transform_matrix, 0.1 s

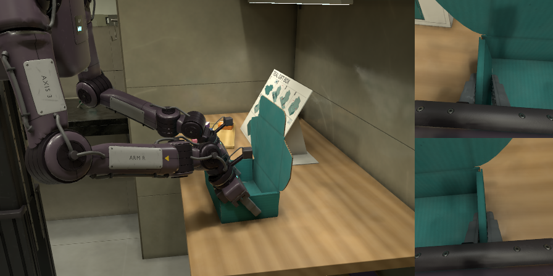R 535 -98 32, 62 3 -78, 6 -100 1, 9. L 526 125 41, 61 5 -79, 4 -100 -3, 22. Base. Camera 319 -960 556, 10 93 -34, 99 -12 -3
right matrix: 0.780 0.060 0.623 0.535 0.050 -0.998 0.033 -0.098 0.623 0.005 -0.782 0.032; gripper: 0.009
left matrix: 0.789 0.036 0.613 0.526 0.008 -0.999 0.048 0.125 0.614 -0.033 -0.788 0.041; gripper: 0.022
base: 0.000 0.000 0.000

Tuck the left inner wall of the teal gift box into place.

right matrix: 0.779 0.054 0.625 0.535 0.051 -0.998 0.023 -0.100 0.625 0.014 -0.780 0.031; gripper: 0.006
left matrix: 0.765 0.046 0.642 0.527 -0.001 -0.997 0.073 0.130 0.644 -0.056 -0.763 0.040; gripper: 0.013
